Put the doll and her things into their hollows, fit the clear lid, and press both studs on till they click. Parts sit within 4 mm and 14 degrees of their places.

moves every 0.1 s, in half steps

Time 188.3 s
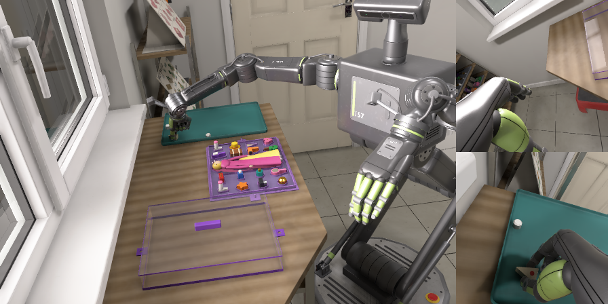C529 R426686620469595505520501598004t515532624i516559625m506543572r490540564l479539558e506623618 L560632416500600500583500556096t515512623i521394624m504394625r487393622l472396602e648613409

R502494501t501511497i501490497m500500497r500500497l501500497
R502482501m500500497r500500497
R502468501t501511497i501489497m500500497l501501498
R504444499500498500500m500500497r500500497l500500498
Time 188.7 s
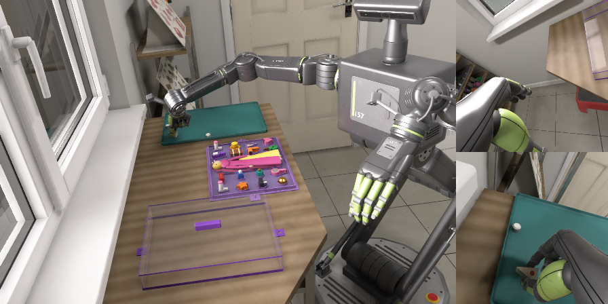C529 R426682620469595505520501598004t515533624i516559626m507544569r490540561l479540555e506622618 L560632416500600500583500556096t515512623i521394624m504394625r487393622l472396602e648613409

R509428497500492500500i502489496m500500497l500500498
R524440491500472500500t502512497m500500497r500501497l500500498
R540466488500452500500m500500497l500501498
R549486487500442500500
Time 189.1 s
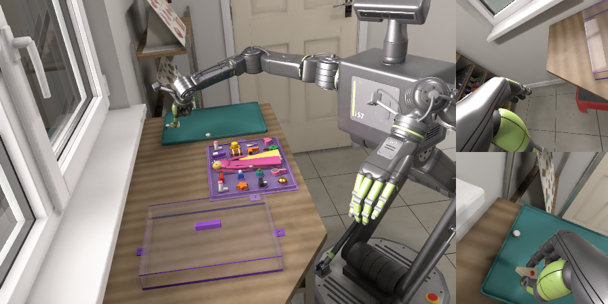C529 R432671618469595497494501600004t515533624i516559625m507544565r490541558l479540552e514620629 L560632416500600500583500556096t515512623i521394624m504394625r487393622l472396602e648613409

R549494485500440500500m500501498r500501499l500501499
R548498482500438500500
R546498482500438500500
R548498482500440500500m500501499r499501499l500501499e573522548
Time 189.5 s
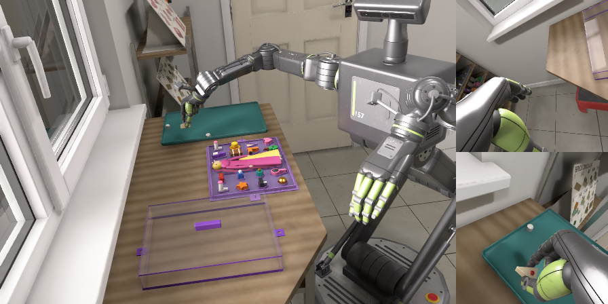C529 R442671614472595484450500587004t515533624i516559625m507545563r490541557l478541552e529623643 L560632416500600500583500556096t515512623i521394624m504394625r487393622l472396602e648613409

R548498482498440499500e572526543
R546498482498438499500e573524539
R546498484500438500500e568518531
R546498484500440500500e565520526
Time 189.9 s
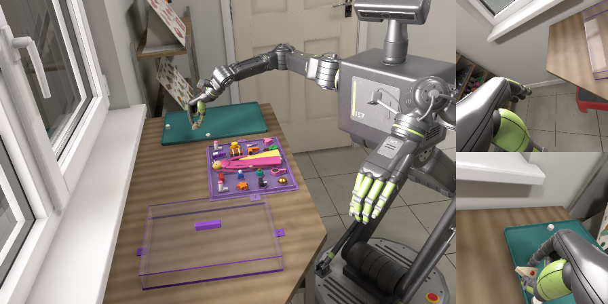C529 R453671610482595474417499556005t515533624i516559625m507546563r490542556l478542551e544627651 L560632416500600500583500556096t515512623i521394624m504394625r487393622l472396602e648613409

R544498481500440500500
R544498481500438500500
R544498483500438500500
R544500481501438498500e533512507
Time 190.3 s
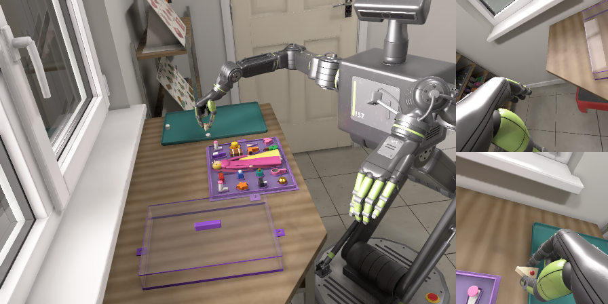C529 R463671606495595469401499513005t515533624i516559625m507546563r490542556l478542551e556630655 L560632416500600500583500556096t515512623i521394624m504394625r487393622l472396602e648613409

R544498481501440498500
R544498481500438500500
R544500481500438500500
R545498479500438500500e501516498
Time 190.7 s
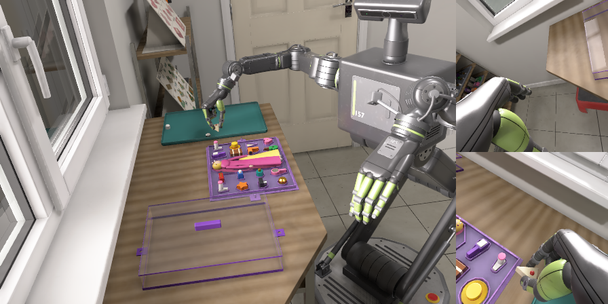C529 R473671601509595470405499468005t515533624i516559625m507546563r490542556l478542551e560632655 L560632416500600500583500556096t515512623i521394624m504394625r487393622l472396602e649613409

R545498479500438500500
R545498479500438500500
R544498477500438500500
R544498477500438500500
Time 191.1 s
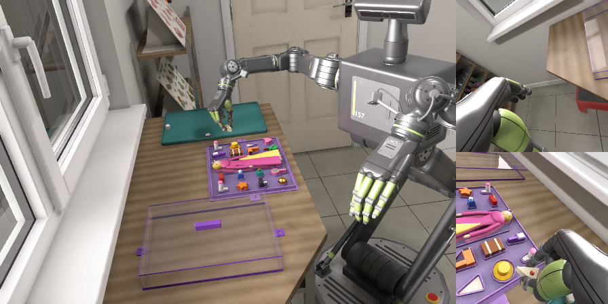C529 R483671597520595477429498429005t515533624i516559625m507546563r490542556l478542551e558634655 L560632416500600500583500556096t515512623i521394624m504394625r487393622l472396602e648613409

R546498477501438498500e473502493
R546500477501438498500
R546500477500440500500
R548498478500440500500
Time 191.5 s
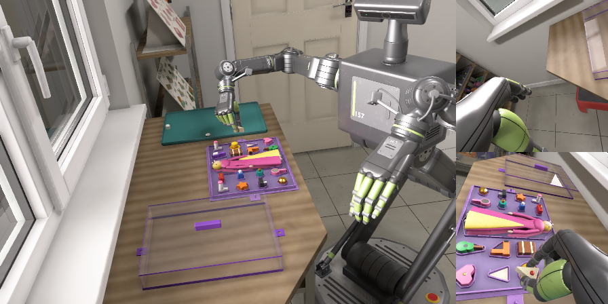C529 R493671593528595489468499405005t515533624i516559625m507546563r490542556l478542551e552633653 L560632416500600500583500556096t515512623i521394624m504394625r487393622l472396602e648613409

R546500477501440498500
R541508480501446498500
R535520482500454500500
R523536489500472500500e487498496
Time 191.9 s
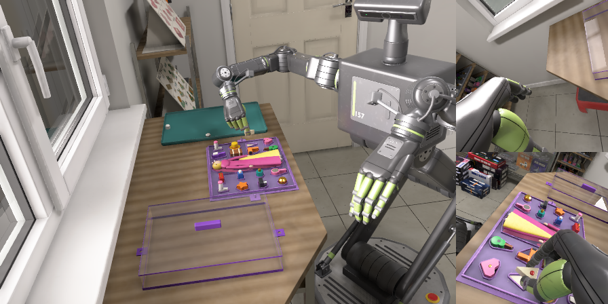C529 R502674589530595501506500400005t515533624i516559625m507546563r490542556l478542551e546630652 L560632416500600500583500556096t515512623i521394624m504394625r487393622l472396602e648613409

R510544495500490500500e491504495
R502536501500498500500
R500518500
R500508500500500500500
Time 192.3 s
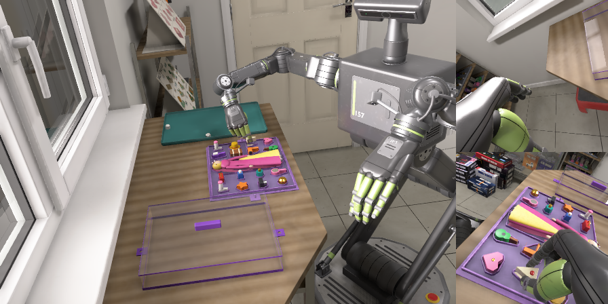C529 R502681589530595502508499400005t515533624i516559625m507546563r490542556l478542551e545631651 L560632416500600500583500556096t515512623i521394624m504394625r487393622l472396602e649613409

hold
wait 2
R501500498500502500500
R501504498500504500500
R503508499
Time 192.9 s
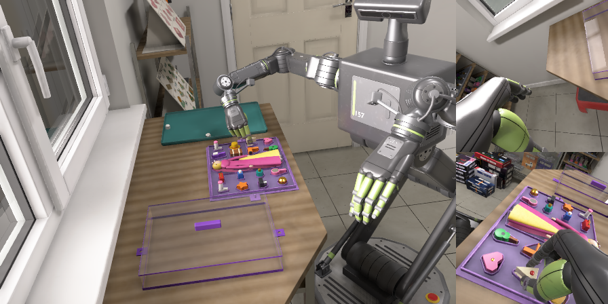C529 R502682589530595501507499400005t515533624i516559625m507546563r490542556l478542551e545631651 L560632416500600500583500556096t515512623i521394624m504394625r487393622l472396602e649613409

R501512498500502500500
R501510498
R500508500t502509497i501492498r500501500
Rt500503499i500497499
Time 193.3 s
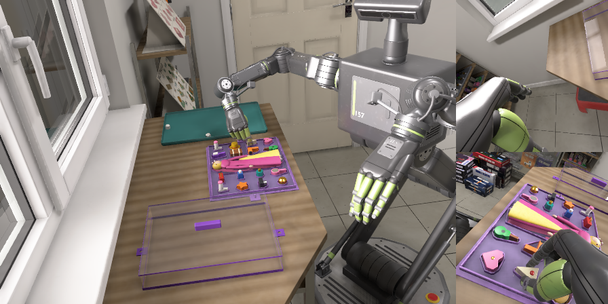C529 R502684589530595501506499400005t515533624i516560625m507546563r490542556l478542551e546630651 L560632416500600500583500556096t515512623i521394624m504394625r487393622l472396602e649613409

Rt500499500i500501500r500499500
Rt500497500i500503499r500499500
Rt500495500i500505500
hold
